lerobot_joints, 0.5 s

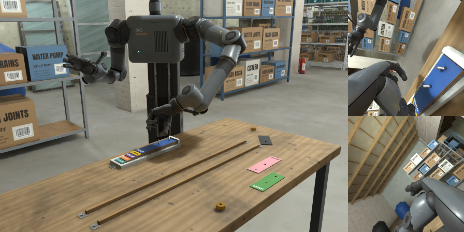R joints -33 14 2 132 -130 -6 -140, 474 -230 364, 86 51 6, 45 -81 36, 96, tips 17 -13 122, 29 106 123, 6 107 125, -18 107 121. L joints 60 60 -99 82 -10 36 18, 567 114 89, 49 -35 -80, 49 87 -8, 37, tips 17 -10 113, 27 -82 114, 6 -44 73, -13 -41 64. Torso joints 801. Base. Camera 1753 457 525, -94 -20 -28, -20 98 -2
{"right_j1.pos": -32.7, "right_j2.pos": 13.6, "right_j3.pos": 2.5, "right_j4.pos": 132.1, "right_j5.pos": -130.4, "right_j6.pos": -6.4, "right_j7.pos": -139.8, "right_grip.pos": 100, "right_thumb_x.pos": 16.8, "right_thumb_y.pos": -12.7, "right_thumb_z.pos": 121.9, "right_index_x.pos": 29.1, "right_index_y.pos": 106.0, "right_index_z.pos": 123.5, "right_middle_x.pos": 5.6, "right_middle_y.pos": 107.0, "right_middle_z.pos": 124.6, "right_ring_x.pos": -18.0, "right_ring_y.pos": 106.8, "right_ring_z.pos": 121.1, "left_j1.pos": 60.2, "left_j2.pos": 59.9, "left_j3.pos": -98.7, "left_j4.pos": 81.7, "left_j5.pos": -10.0, "left_j6.pos": 35.9, "left_j7.pos": 18.1, "left_grip.pos": 38, "left_thumb_x.pos": 17.1, "left_thumb_y.pos": -10.0, "left_thumb_z.pos": 112.7, "left_index_x.pos": 27.1, "left_index_y.pos": -81.9, "left_index_z.pos": 113.9, "left_middle_x.pos": 5.6, "left_middle_y.pos": -44.3, "left_middle_z.pos": 72.5, "left_ring_x.pos": -13.2, "left_ring_y.pos": -41.1, "left_ring_z.pos": 63.6, "t1.pos": 800.9, "forward.pos": 0.0, "left.pos": 0.0, "turn_left.pos": 0.0}

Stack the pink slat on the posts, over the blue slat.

{"right_j1.pos": -32.8, "right_j2.pos": 13.6, "right_j3.pos": 2.5, "right_j4.pos": 132.1, "right_j5.pos": -130.4, "right_j6.pos": -6.4, "right_j7.pos": -139.8, "right_grip.pos": 100, "right_thumb_x.pos": 16.8, "right_thumb_y.pos": -12.7, "right_thumb_z.pos": 121.9, "right_index_x.pos": 29.1, "right_index_y.pos": 105.9, "right_index_z.pos": 123.5, "right_middle_x.pos": 5.6, "right_middle_y.pos": 107.0, "right_middle_z.pos": 124.6, "right_ring_x.pos": -18.0, "right_ring_y.pos": 106.8, "right_ring_z.pos": 121.1, "left_j1.pos": 61.8, "left_j2.pos": 61.7, "left_j3.pos": -98.8, "left_j4.pos": 84.0, "left_j5.pos": -10.8, "left_j6.pos": 36.1, "left_j7.pos": 20.0, "left_grip.pos": 37, "left_thumb_x.pos": 17.2, "left_thumb_y.pos": -9.9, "left_thumb_z.pos": 112.8, "left_index_x.pos": 26.6, "left_index_y.pos": -81.9, "left_index_z.pos": 113.9, "left_middle_x.pos": 5.6, "left_middle_y.pos": -43.9, "left_middle_z.pos": 74.0, "left_ring_x.pos": -13.2, "left_ring_y.pos": -40.1, "left_ring_z.pos": 66.6, "t1.pos": 800.9, "forward.pos": 0.0, "left.pos": 0.0, "turn_left.pos": 0.0}
